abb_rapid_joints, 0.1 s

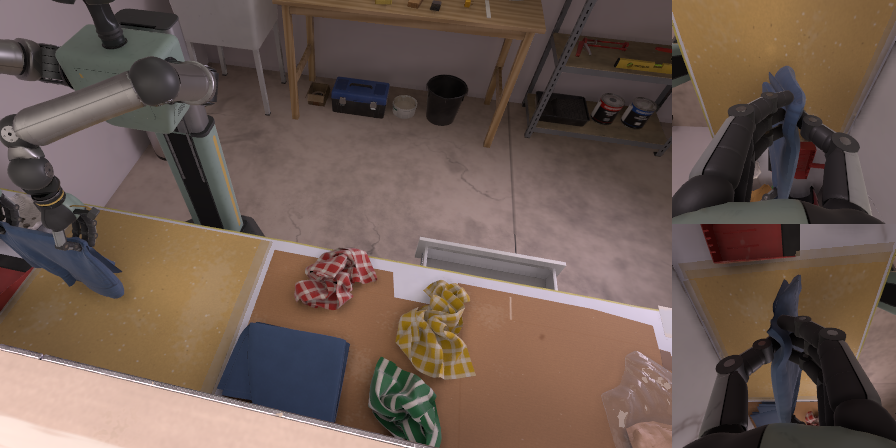R joints 129 19 -120 91 -73 34 -22, 570 -120 1117, 4 0 -100, -100 0 -4, 6, tips 0 -11 144, 23 2 145, 0 13 147, -23 7 146. L joints 129 17 -119 90 -73 35 -21, 568 103 1120, 4 0 -100, 100 0 4, 6, tips 0 19 144, 23 1 146, 0 -5 148, -23 -2 145. Torso joints 743. Base. Camera 1024 848 1979, -59 -13 -79, -21 98 1
T_ROB_R: MoveAbsJ [129.2,18.9,-120.4,90.8,-72.9,34.3,-22.4], vmax, fine, tool0;
T_ROB_R: g_MoveTo 5.8;
T_ROB_R: Set_thumb [0.0,-10.6,143.8];
T_ROB_R: Set_index [23.0,2.0,144.7];
T_ROB_R: Set_middle [0.0,12.9,146.6];
T_ROB_R: Set_ring [-23.0,6.7,145.7];
T_ROB_L: MoveAbsJ [129.0,17.4,-119.2,90.3,-72.9,34.6,-20.9], vmax, fine, tool0;
T_ROB_L: g_MoveTo 5.7;
T_ROB_L: Set_thumb [0.0,18.7,144.4];
T_ROB_L: Set_index [23.0,1.0,145.9];
T_ROB_L: Set_middle [0.0,-4.7,147.8];
T_ROB_L: Set_ring [-23.0,-1.5,145.4];
Set_torso [743.0];
Set_base [0.0,0.0,0.0];

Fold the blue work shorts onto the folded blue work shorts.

T_ROB_R: MoveAbsJ [131.2,17.6,-120.9,87.0,-73.5,34.2,-24.9], vmax, fine, tool0;
T_ROB_R: g_MoveTo 0.0;
T_ROB_R: Set_thumb [0.0,10.6,132.1];
T_ROB_R: Set_index [23.0,-5.8,140.8];
T_ROB_R: Set_middle [0.0,-0.7,141.4];
T_ROB_R: Set_ring [-23.0,-4.2,140.5];
T_ROB_L: MoveAbsJ [130.8,16.0,-119.7,86.2,-73.6,34.9,-23.7], vmax, fine, tool0;
T_ROB_L: g_MoveTo 0.0;
T_ROB_L: Set_thumb [0.0,-5.3,133.4];
T_ROB_L: Set_index [23.0,12.4,139.3];
T_ROB_L: Set_middle [0.0,11.6,139.7];
T_ROB_L: Set_ring [-23.0,8.6,140.1];
